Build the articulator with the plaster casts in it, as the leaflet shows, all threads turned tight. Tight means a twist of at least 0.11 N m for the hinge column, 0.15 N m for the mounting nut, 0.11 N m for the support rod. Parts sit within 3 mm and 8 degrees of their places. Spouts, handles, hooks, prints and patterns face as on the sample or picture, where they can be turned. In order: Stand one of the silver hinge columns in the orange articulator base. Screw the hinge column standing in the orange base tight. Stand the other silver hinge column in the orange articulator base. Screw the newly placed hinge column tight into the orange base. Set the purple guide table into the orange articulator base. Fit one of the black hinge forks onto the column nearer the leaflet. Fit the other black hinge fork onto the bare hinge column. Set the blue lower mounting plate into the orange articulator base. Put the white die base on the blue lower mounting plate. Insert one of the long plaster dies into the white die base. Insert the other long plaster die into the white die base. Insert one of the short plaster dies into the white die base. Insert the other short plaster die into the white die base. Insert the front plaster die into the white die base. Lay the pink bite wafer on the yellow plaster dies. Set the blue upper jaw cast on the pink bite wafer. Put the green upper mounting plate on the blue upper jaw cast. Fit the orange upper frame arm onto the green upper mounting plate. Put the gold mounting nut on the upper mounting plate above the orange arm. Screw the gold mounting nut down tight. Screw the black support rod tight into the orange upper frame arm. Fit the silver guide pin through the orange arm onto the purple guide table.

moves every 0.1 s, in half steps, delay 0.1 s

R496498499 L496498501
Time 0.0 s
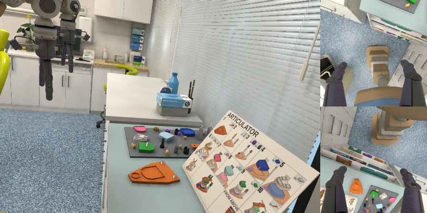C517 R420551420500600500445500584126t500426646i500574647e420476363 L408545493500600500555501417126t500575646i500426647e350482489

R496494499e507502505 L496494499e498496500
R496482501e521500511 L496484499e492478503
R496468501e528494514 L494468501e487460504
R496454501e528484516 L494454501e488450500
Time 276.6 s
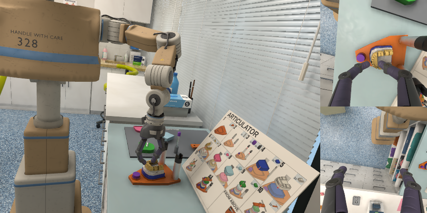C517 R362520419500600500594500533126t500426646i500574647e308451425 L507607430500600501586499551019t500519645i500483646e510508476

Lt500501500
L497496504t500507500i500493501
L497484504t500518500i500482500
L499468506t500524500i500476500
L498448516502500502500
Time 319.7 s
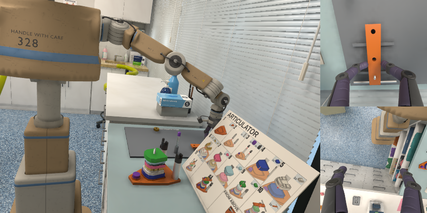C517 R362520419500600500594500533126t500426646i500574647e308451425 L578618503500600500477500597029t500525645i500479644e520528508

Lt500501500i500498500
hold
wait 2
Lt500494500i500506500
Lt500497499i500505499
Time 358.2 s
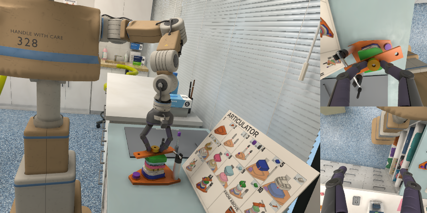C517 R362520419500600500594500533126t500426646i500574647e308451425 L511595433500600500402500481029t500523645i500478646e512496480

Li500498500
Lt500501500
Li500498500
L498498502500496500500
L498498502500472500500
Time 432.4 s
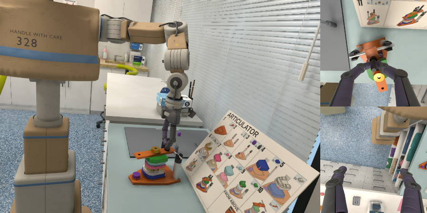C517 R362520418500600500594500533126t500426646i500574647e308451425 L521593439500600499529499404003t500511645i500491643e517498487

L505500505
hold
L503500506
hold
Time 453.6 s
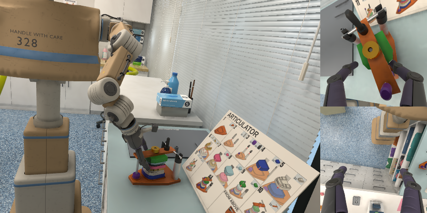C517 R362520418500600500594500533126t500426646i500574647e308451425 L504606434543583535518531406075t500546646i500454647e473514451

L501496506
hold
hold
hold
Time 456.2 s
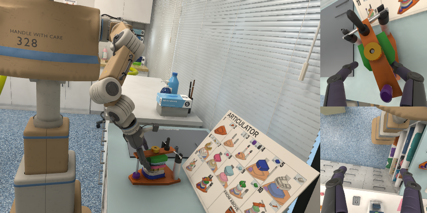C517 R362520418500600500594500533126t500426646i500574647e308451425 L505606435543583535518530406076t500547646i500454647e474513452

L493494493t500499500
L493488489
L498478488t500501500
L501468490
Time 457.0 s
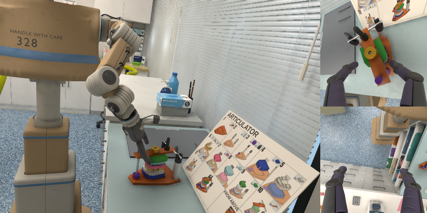C517 R362520418500600500594500533126t500426646i500574647e308451425 L504596430543583535517530406075t500546646i500454647e472509451

L498446512496494501500
L493462519491492507500
L490468527486488512500
L485468534482482516500e565436539
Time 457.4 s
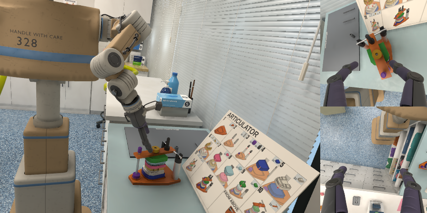C517 R362520418500600500594500533126t500426646i500574647e308451425 L503587432541585534520528406075t500546646i500454647e478498453

L481468540477478519500e574434552
L478472545475476521500e582448566
L475478547473474523500
L475484547472472525500
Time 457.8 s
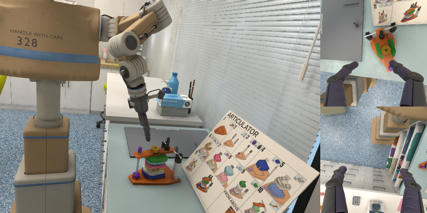C517 R362520419500600500594500533126t500426646i500574647e308451425 L499581439524594522532514406075t500546646i500454647e494485464

L478490545472474525500
L478494541475476523500
L481496536479480517500
L484496526486486514500
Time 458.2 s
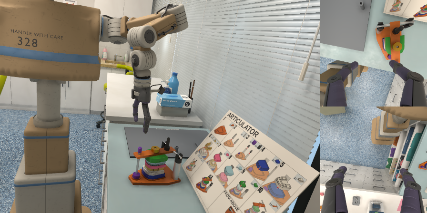C517 R362520419500600500594500533126t500426646i500574647e308451425 L494579447506600506546503412075t500546646i500454647e511483482

L487496518491490509500
L492496511495494505500
hold
hold
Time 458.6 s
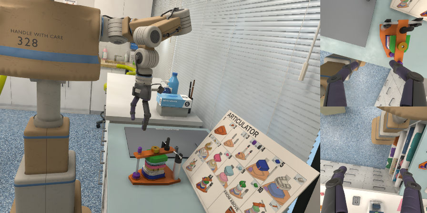C517 R362520419500600500594500533126t500426646i500574647e308451425 L492579450501600501552500414075t500546646i500454647e516485491

L498498502
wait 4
L496496499
hold
hold
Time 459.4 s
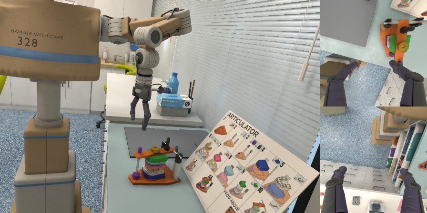C517 R362520419500600500594500533126t500426646i500574647e308451425 L492579450500600501552500415075t500546646i500454647e516485491

L498498502498500500500
hold
hold
hold
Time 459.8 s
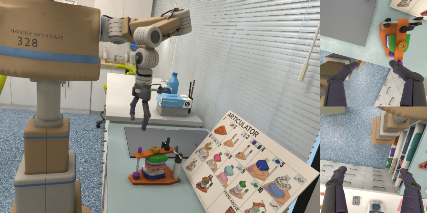C517 R362520419500600500594500533126t500426646i500574647e308451425 L492579450500600500552500415075t500546646i500454647e517485491

hold
hold
hold
hold
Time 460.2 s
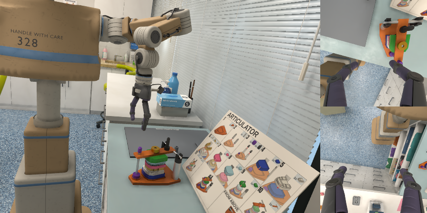C517 R362520419500600500594500533126t500426646i500574647e308451425 L492579450500600500552500415075t500546646i500454647e517485491

hold
hold
hold
hold
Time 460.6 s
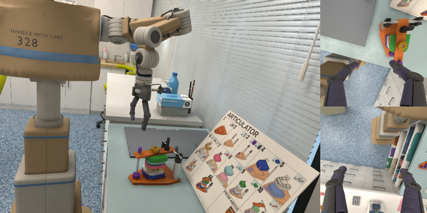C517 R362520419500600500594500533126t500426646i500574647e308451425 L492579450500600500552500415075t500546646i500454647e517485491

done
